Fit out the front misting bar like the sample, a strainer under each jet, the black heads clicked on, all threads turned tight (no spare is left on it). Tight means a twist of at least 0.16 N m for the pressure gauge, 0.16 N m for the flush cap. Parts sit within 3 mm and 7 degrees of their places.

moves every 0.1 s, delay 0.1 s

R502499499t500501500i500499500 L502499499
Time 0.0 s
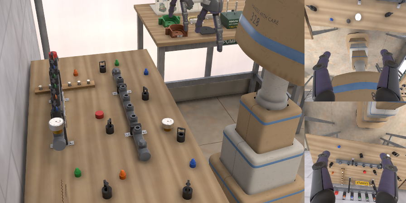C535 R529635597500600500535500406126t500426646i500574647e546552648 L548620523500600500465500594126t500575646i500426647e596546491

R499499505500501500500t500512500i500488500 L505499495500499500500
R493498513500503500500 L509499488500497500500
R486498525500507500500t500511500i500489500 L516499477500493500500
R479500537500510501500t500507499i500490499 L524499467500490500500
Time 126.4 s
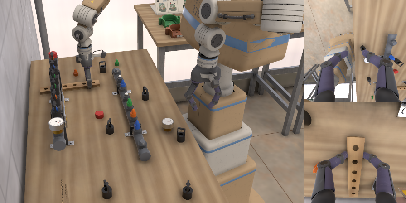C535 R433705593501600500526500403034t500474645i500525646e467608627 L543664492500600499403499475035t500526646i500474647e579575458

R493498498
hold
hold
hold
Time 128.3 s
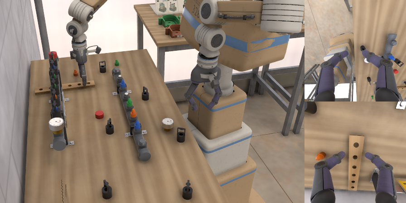C535 R429697594500600500537500407050t500466646i500533646e466601628 L543664492500600499403499475035t500526646i500474647e579575458

R491492520500466499500e499500506
R491498520500465499500e499504504 Le498499501
R491498520500465500500e500503504
R491498520500465501500e498503504
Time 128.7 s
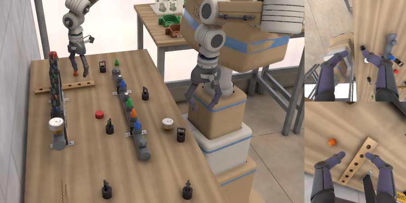C535 R425694602501600500577499436050t500466646i500533646e466601632 L543664492500600499403499475035t500526646i500474647e579574458

R492500520500465500500e500508502
R492499519500465500500e500506501
R492499519500465500500e501506500
R492498519500467501500e499506500
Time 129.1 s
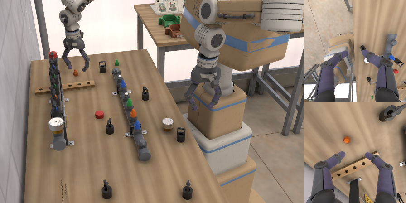C535 R421695610501600500599499484050t500466646i500533646e465602635 L543664492500600499403499475035t500526646i500474647e579574458

R493499517500470501500e500505500
R496503512500478500500e501507495
R499507507500488500500e501510494
R501504503500495501500
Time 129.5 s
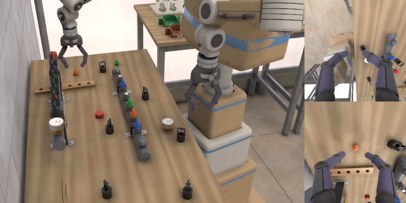C535 R417696616501600500598499521050t500466646i500533646e465605635 L543664492500600499403499475035t500526646i500474647e579574458

R502501501
R503498500500500500500
hold
hold
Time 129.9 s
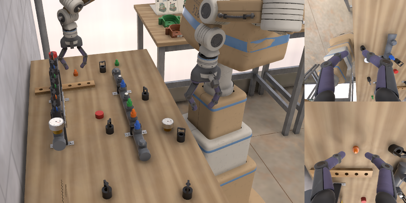C535 R417697616500600500597500524050t500466646i500533646e465605635 L543664492500600499403499475035t500526646i500474647e579574458

hold
R502499501
R502503501t500504500i500495500
R503511502
R503516502t500505500
